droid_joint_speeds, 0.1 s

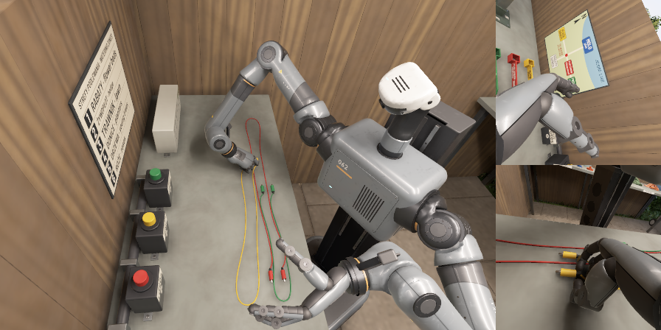R joints 16 121 -65 114 -55 74 50, 190 -441 2, -25 -25 -94, -56 82 -8, 6, tips 17 31 107, 25 63 109, 6 44 75, -13 40 67. L joints 37 63 -1 127 -125 60 -38, 547 96 415, 52 -85 8, -80 -46 39, 96, tips 17 13 122, 29 -106 123, 6 -107 125, -18 -107 121. Torso joints 584. Base. Camera 727 225 931, -43 -52 -73, -81 58 6

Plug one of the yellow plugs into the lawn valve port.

[-0.01, -0.02, 0.00, -0.01, -0.01, -0.01, 0.00, 0.94, 0.000, 0.000, 0.000, 0.000, 0.000, 0.000, 0.000, 0.000, 0.000, 0.000, 0.000, 0.000, 0.00, 0.00, 0.00, 0.00, 0.00, 0.00, 0.00, 0.00, 0.000, 0.000, 0.000, 0.000, 0.000, 0.000, 0.000, 0.000, 0.000, 0.000, 0.000, 0.000, 0.000, 0.000, 0.000, 0.00]
